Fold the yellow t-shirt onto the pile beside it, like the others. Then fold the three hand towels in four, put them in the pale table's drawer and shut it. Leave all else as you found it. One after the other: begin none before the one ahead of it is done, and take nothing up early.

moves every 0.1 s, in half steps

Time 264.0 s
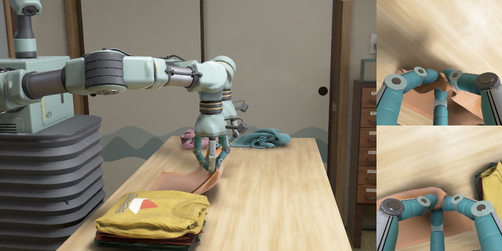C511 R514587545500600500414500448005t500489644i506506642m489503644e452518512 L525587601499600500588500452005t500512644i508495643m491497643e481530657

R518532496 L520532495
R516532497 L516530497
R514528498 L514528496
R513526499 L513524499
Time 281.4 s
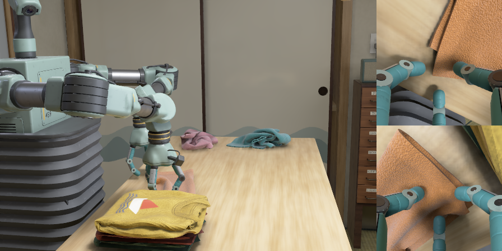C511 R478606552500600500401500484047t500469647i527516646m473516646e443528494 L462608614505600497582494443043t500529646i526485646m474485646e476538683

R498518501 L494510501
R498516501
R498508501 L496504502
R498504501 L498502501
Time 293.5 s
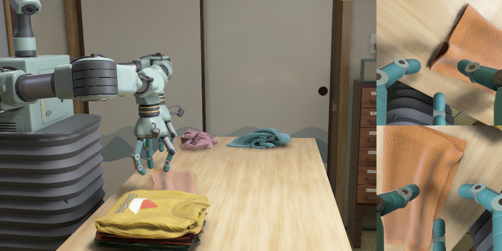C511 R471591567503600496404504529060t500462647i532519647m467519647e448520503 L475592623505599487587490452056t500536647i531482647m469482646e468529700

R467490578495544494500t500499500i501501500m499501500 L571490507491474519500
R472494583497544493500 L564494502494474516500
R477498589497544493500 L557498496498474514500
R484506600499544492500 L549502491501476513500
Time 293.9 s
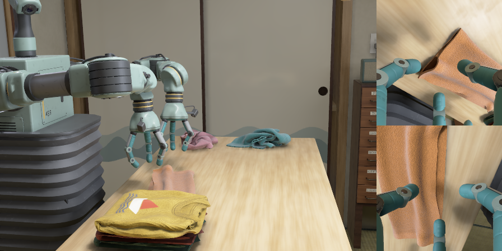C511 R467590578505600493413508549061t500461647i533519647m467520647e454521516 L485591624497599483593497464056t500536647i531482647m469482646e468530700

R488512609498542490500 L543508489503476512500
R490518619498540490500 L541514488505478511500
R492520622498540490500 L539516489507478510500
R494520617500536491500 L534516489506480508500
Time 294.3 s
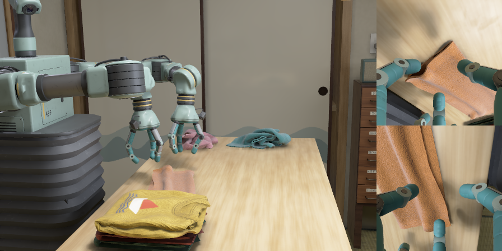C511 R466592599509599489430514570062t500461647i533519647m467520647e460524536 L494593622491598485597505478056t500536647i531482647m469482646e471531695

R495518601500532491500 L531514490505480506500
R495512577499524494500 L523510492502484505500
R494508555499518494500 L516506493502488505500
R496504530
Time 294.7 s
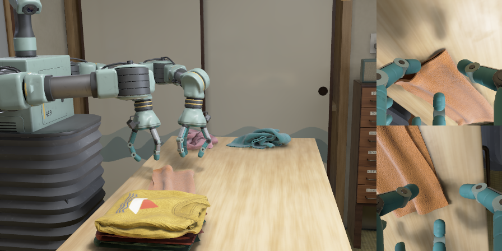C511 R466595614510599487443517580062t500461647i533519647m467520647e460527552 L498596621489598486599510488056t500536647i531482647m469482646e473532691

R498500514501506497500
L499498498
hold
hold
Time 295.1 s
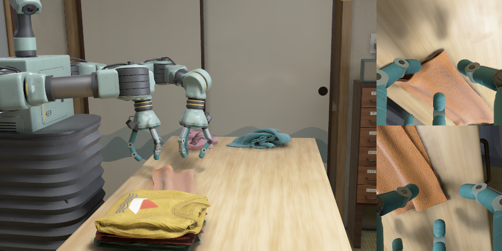C511 R466596616511598487445517582062t500461647i533519647m467520647e460528554 L499596621488598486599510489056t500536647i531482647m469482646e473533691

hold
L497496499
R497498497
L497496497
hold
R498498496 L497496497
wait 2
R496498495t500492500i507504500m493504500 L498498495t500509500i507496500m493496500
R495500494t500484500i514508500m486508500 L499498492502500499500t500517500i514492500m485492500
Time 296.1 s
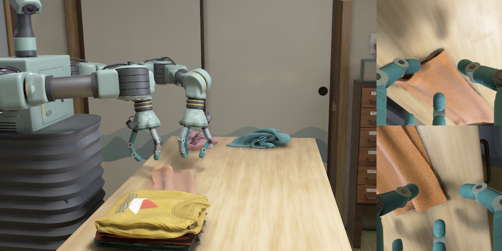C511 R466596616511598487445517582062t500461647i533520647m466520647e460528554 L499596620488598486599510489056t500536647i531482647m469482646e473533690

R495500489503498501500t500477500i520512500m480511500 L498500486504498498500t500523500i520488500m479488500
R496502486503498503500t500479500i520511500m480511500 L498502481505498496500t500522500i522487500m478487500
R494502483506498504500m487507499 L497504475505496496500t500516500
R494504481506500504500 L497504469505496496500
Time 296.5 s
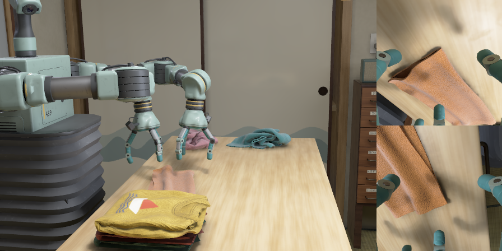C511 R465596614510599488444515582115t500434647i557533647m443533647e460529551 L499596618490599488599509490114t500565647i556467647m444467647e474532688

R492506477506500504500i502501499 L496504467507496497500
R493506475506500504500 L497504464507496497500m499500500
R493506475506498504500 L500504465507496497500
R493504475506498504500 L500504465507496497500
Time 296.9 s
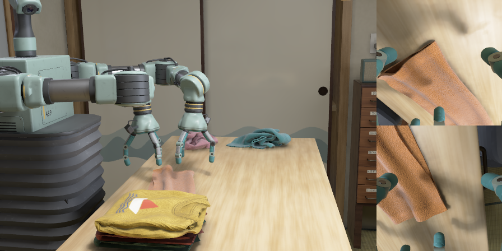C511 R464598610508599492444511582119t500433647i559534647m441534647e460531545 L499598613492599492599508493120t500568647i559466647m441466647e476532682

R492506477506498504500 L498506466507496497500
R492506477507500506500 L496506467506498495500
R493508479 L497506469506496495500
R495506478506500504500 L496506471506496495500
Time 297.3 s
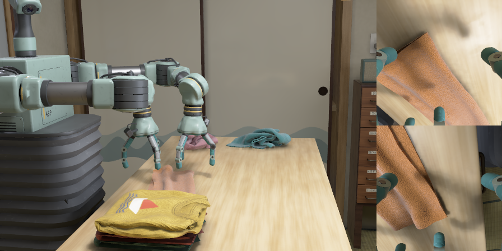C511 R463599607505600496443507582119t500433647i559534646m441534646e460534540 L499599607494600495600506495120t500568647i559466647m441466647e478532676

R494508481506498504500 L497508473507496497500
R494508483506498504500 L496508476507496497500
R495512485504498505500 L496510477
R496512486504500505500 L495512480503498497500
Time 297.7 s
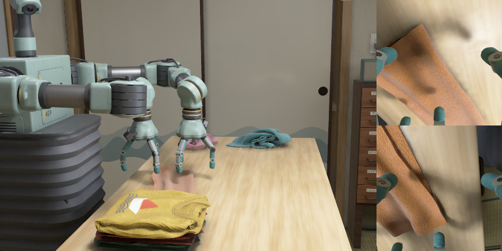C511 R463601604503600499442503582119t500433647i559534646m441534646e460536535 L499601603496600499600504498120t500568647i559466647m441466647e479533670

R497518488 L495518485
R496522491 L496522486
R496522491 L496522491502500499500
R497520493 L497520493
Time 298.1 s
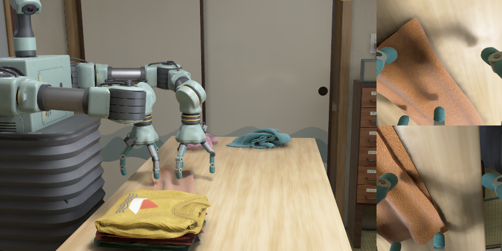C511 R462605603501600500442501582119t500433647i559534646m441534646e459539533 L499604601497600500600503498120t500568647i559466647m441466647e480535668

R498516495 L496516495
R497512497 L496512495
R497506497
hold
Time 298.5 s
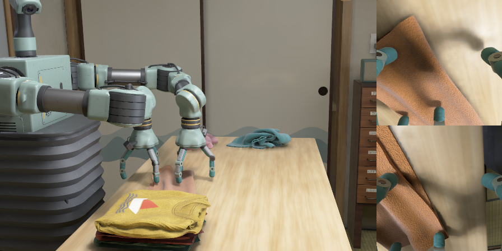C511 R462607602501600500442501582119t500433647i559534646m441534646e459541532 L499607600497600500600503498120t500568647i559466647m441466647e480537667

hold
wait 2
R498502501
R498506501
R498512501
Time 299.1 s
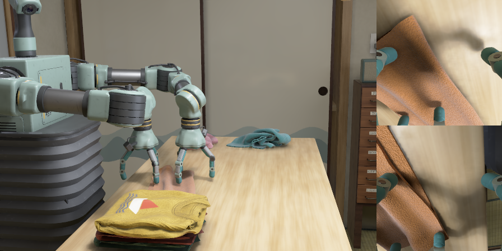C511 R462608602501600500442501582119t500433647i559534646m441534646e459541532 L499607600497600500600503498120t500568647i559466647m441466647e480537666

R499512498
R499510498
R497506499
hold
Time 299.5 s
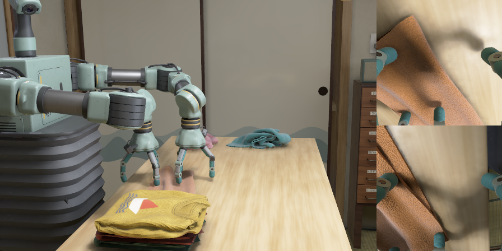C511 R462610602502600500442501582119t500433647i559534646m441534646e459543532 L498607600497600500600503498120t500568647i559466647m441466647e480537667

Rt500499499
hold
R497502499
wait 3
R499502498t500500501m500500501 L497500499
L497504499
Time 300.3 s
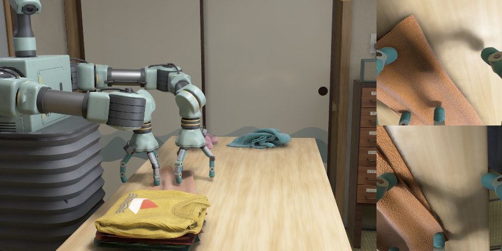C511 R462610602502600500442501582120t500432646i559534646m441534647e459543532 L498607600497600500600503498120t500568647i559466647m441466647e480537666

L497508499
L497510499
R497504499m499500500 L499508498
L500506500
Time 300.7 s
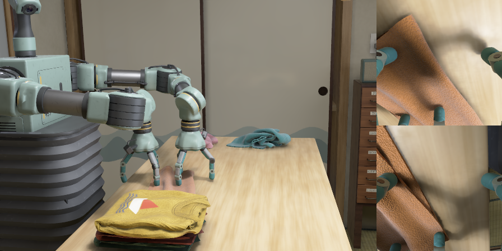C511 R462610602502600500442501582120t500432647i559534646m441534647e459543532 L498609600497600500600503498120t500568647i559466647m441466647e480538666

R497502499
L498502501
hold
Li500501500
L500498500i500501499
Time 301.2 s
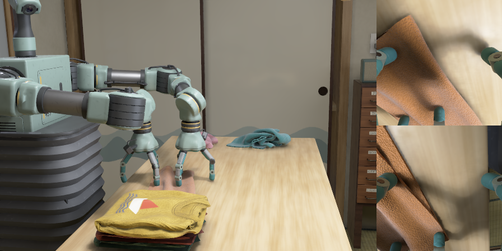C511 R462610602502600500442501582120t500432647i559534646m441534647e459543532 L498609600497600500600503498120t500568647i559465647m441466647e480538666

L504498500
Rm499501499 L508498499
L511498500
L511498500m501501500
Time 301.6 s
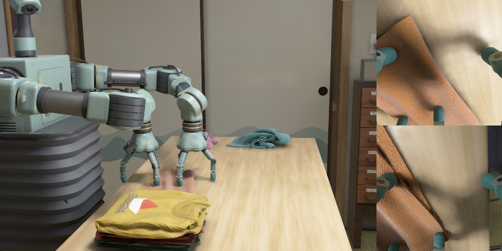C511 R462610602502600500442501582120t500432647i559534646m441534647e459543532 L499609600497600500600503498120t500568647i559466646m441465647e480538666

Rt500500499 L511500500
L511500500
L511498500i499502501
R497504499 L511498500m501502500
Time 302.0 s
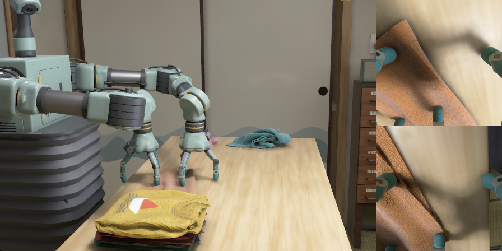C511 R462610602502600500442501582121t500432646i559534646m441534646e459543533 L502610600497600500600503498121t500568647i559465646m441465646e480538665

L511498500
Rt500500501m500500501 L511500500
R497502497 L511500500m500502500
L511500500
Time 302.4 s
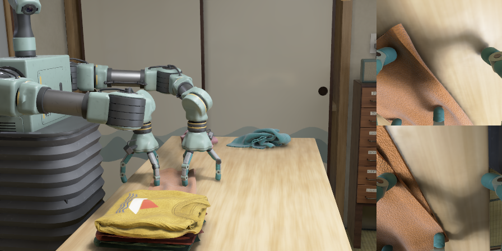C511 R462610602502600500442501582121t500432646i559534646m441534646e459543532 L503610600497600500600503498120t500568647i559466647m442465646e480538664

Rt500501501 L511500500
L508500499m500503500
Rm501500500
hold
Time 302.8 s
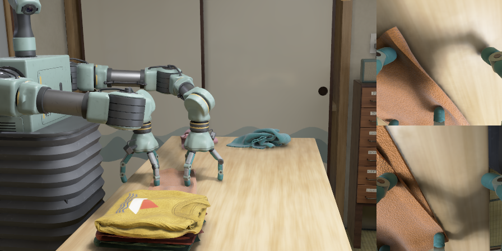C511 R462610602502600500442501582120t500432647i559534646m440534647e459543532 L505610600497600500600503498120t500568647i559465647m441466646e480538664

R497504499
Li499503501m500502501
hold
Rm502500501 L500498500i498503500
R497500499t500500499 L500494500
R497494499 L500490500
R497486497 L500482500i499503500
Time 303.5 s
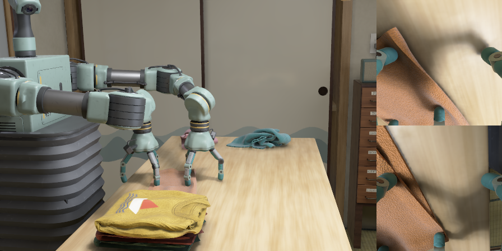C511 R462610602502600500442501582120t500432646i559534646m441534647e459543533 L505609600497600500600503498119t500568647i558467646m441466647e480538664

R497478497t500505500i496498500m504498500 L497476499t500496500i495503500m504503500
R497472499t500512500i489494500m510494499 L496470500t500488500i489506500m510505500
R498468501i489494500 L496468500i489505500m510504500
R498470505499500498500t500508500i489494500m510494500 L494470505498502501500t500492500i489506500m510505500
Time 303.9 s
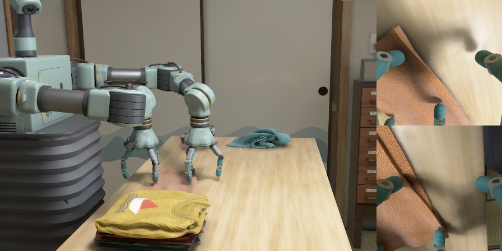C511 R462606602502600500443501582101t500442646i550529646m449530646e459540532 L506605600497600500600503498099t500558647i549472646m449471647e480535664

R500474509497500497500t500504500i489494500m511493500 L492474512496502502500t500496500i489506500m510505500
R502478514t500504500i489494500m511493500 L490478522495504504500t500496500i489506500m510505500
R505478520497500497500t500506500i490494500m510494500 L488480532t500494500i489506500m510506500
R504482524497500497500t500508500i496497500m509495500 L486482537495504504500t500492500i496502500m510506500
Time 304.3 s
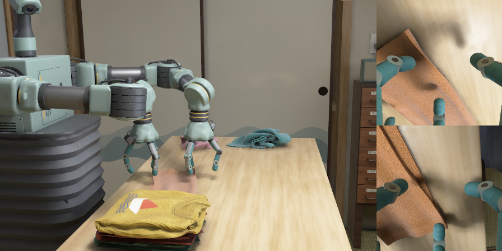C511 R463602604503600498443503582078t500448646i538522646m461522646e460537535 L504602603495600498600505496077t500552647i537479646m460477647e479533668

R506484528497500497500t500510500i496497500m504498500 L483484541497504503500t500491500i496502500m504503500
R507486530497500497500t500512500i497498500m504498500 L485486540495504504500t500488500i497501500m505503500
R507490530495500498500t500508499i487493497m512493497 L484490538497504503500t500498499i495502499m505502499
R509494529495500498500t500502500i498499500m502499500 L487494534495506502500t500491498i485509496m516509496
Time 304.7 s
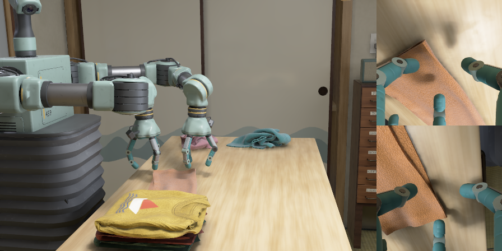C511 R464600609504600496443506582059t500461646i532518646m469518646e460535541 L502600610493600496600507494061t500541647i532481646m467481647e478532676

R509500529494500496500t500504500i496498500m504498500 L488498532494510501500t500498500i499501500m502501500
R511504530494502496500t500501501i504503502m495503502 L490502531492512501500t500489498i492505498m508505497
R511506530493502494500i503502501m497502501 L489506529492514501500t500499501i507496502m493496502
R511506530494502496500 L489506525494514501500
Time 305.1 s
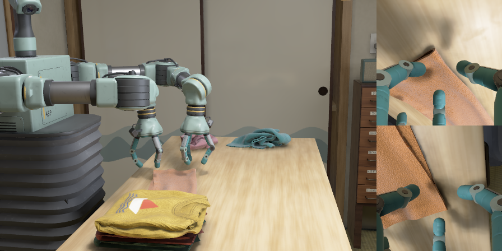C511 R467601614506600492443510582058t500462647i531518647m469518647e460534549 L501600615492599492599507488045t500534645i525485645m475485645e476533683

R509504525494502496500 L490506522494512501500
R506502519495502498500 L492504517496508500500
R504502514 L494502511496506500500t500501500
L496500506
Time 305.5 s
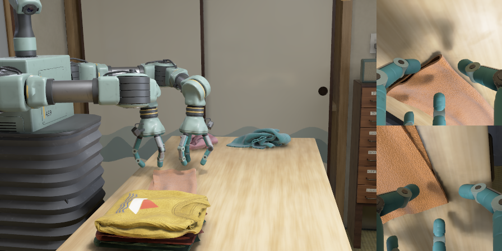C511 R468602618507599489444513582060t500462647i532519647m468519647e460533555 L500602619491599490598507482057t500536647i532482647m468482647e474534687

hold
hold
hold
R499502498500502500500 L497502497
R500506500500506500500 L496508495
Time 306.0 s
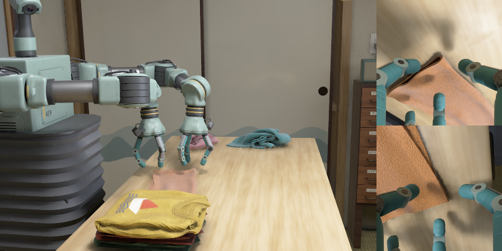C511 R469602618507599489444513582060t500462647i532519647m468519647e460533556 L500602619491599489598507481057t500537647i532482647m468482647e474535688

R503512501500508500500 L495514494502498499500
R504516500502512499500 L494518492502496499500
R504518500502512499500 L493520490
R504520498502512499500 L493520490502496499500
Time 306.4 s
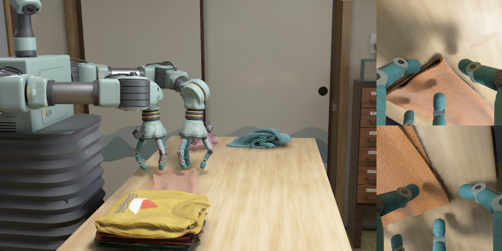C511 R470605618506599489449513585060t500462647i532519647m468519647e460536556 L499605618492599490598506483057t500537647i532482647m468482647e474536687

R504516500502512499500 L493518490
R504514500502510499500 L495514494502498499500
L496508495
hold
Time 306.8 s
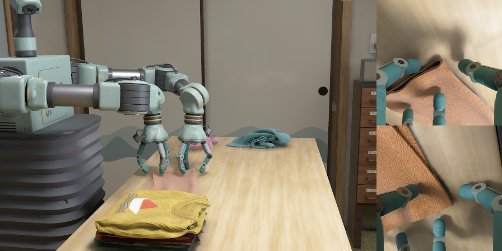C511 R471608619506599489454512588060t500462647i532519647m468519647e460538556 L499608617492599490598506484057t500537647i532482647m468482647e475538686

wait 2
R497498497 L499498498
R497502497 L499504498
R497506499 L497508497501498497500
R497504499 L497510497
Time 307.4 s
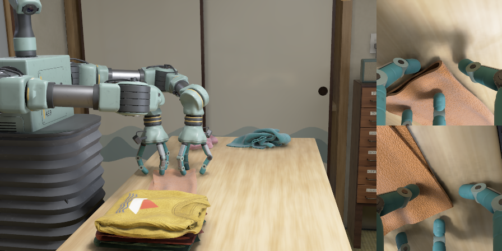C511 R471609619506599489454512588060t500462647i532519647m468519647e460539556 L499609617493599491599506484057t500537647i532482647m468482647e475539686

L497508497
L497506499500500500500
L497504499
R499500498 L497504499
